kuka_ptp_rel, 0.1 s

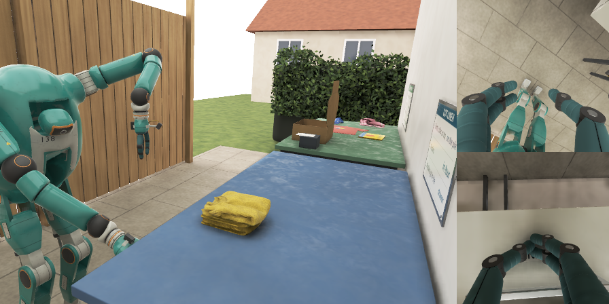R joints 57 11 -70 28 -45 -28 34, 701 -124 689, 92 4 -39, -4 100 0, 0, tips 0 -6 144, 12 4 146, -12 2 143. L joints 119 68 -117 123 -81 58 10, 382 204 934, 1 1 -100, 50 -86 0, 49, tips 0 34 145, 12 -33 146, -12 -33 146. Torso joints 477. Base. Camera 1237 -779 1290, -41 88 -26, 90 43 4

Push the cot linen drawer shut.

R: PTP_REL {A1 0.13, A2 -0.25, A3 -0.11, A4 -0.64, A5 -0.42, A6 0.25, A7 0.62}
L: PTP_REL {A1 -0.02, A2 -0.03, A3 0.01, A4 -0.07, A5 0.03, A6 0.00, A7 -0.05}
L: GRIP(50.0)
